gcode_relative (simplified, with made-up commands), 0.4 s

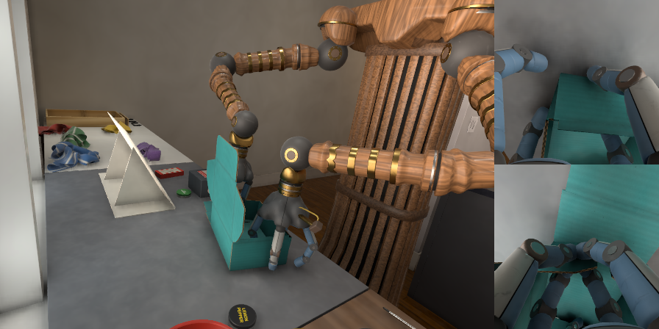R 611 -112 909, 16 0 -99, -69 72 -11, 1, tips 0 -10 176, 10 -1 177, -1 10 178, -11 1 177. L 590 132 882, 5 -1 -100, 75 66 4, 74, tips 0 33 184, 60 -1 175, 8 -61 175, -39 -3 179. Base. Camera 1061 598 1323, -57 -77 -29, -82 56 11

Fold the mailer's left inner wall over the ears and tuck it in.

T1 G91 G1 X0.0 Y0.0 Z0.0 A0.0 B0.0 C0.0 S12.8
T1 M100 (thumb) 1.0 -33.0 16.9
T1 M100 (index) 41.6 -1.0 28.8
T1 M100 (middle) -8.8 42.9 29.9
T1 M100 (ring) -41.0 4.0 27.0
T2 G91 G1 X0.0 Y0.0 Z0.0 A0.0 B0.0 C0.0 S67.8
T2 M100 (thumb) 0.0 -2.2 0.3
